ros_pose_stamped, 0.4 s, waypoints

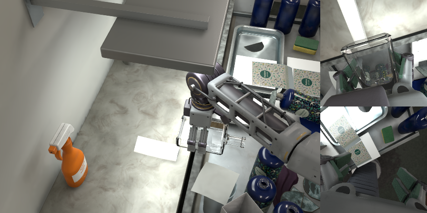R 508 4 296, 0 0 -100, 0 -100 0, 112. L 388 689 186, -1 -1 -100, 70 -71 0, 92. Camera -78 1088 1032, 56 -32 -76, -51 -86 -1
right_pose: {position: {x: 0.5081, y: 0.0044, z: 0.2961}, orientation: {x: 1.000, y: 0.000, z: -0.001, w: 0.001}}
right_gripper: {position: 0.1119}
left_pose: {position: {x: 0.3877, y: 0.6895, z: 0.1864}, orientation: {x: 0.925, y: 0.380, z: -0.005, w: 0.001}}
left_gripper: {position: 0.0916}

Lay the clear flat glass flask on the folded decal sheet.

right_pose: {position: {x: 0.5079, y: 0.0041, z: 0.2962}, orientation: {x: 1.000, y: 0.000, z: -0.001, w: 0.001}}
left_pose: {position: {x: 0.3867, y: 0.7438, z: 0.1900}, orientation: {x: 0.925, y: 0.380, z: -0.003, w: -0.003}}
left_gripper: {position: 0.0800}
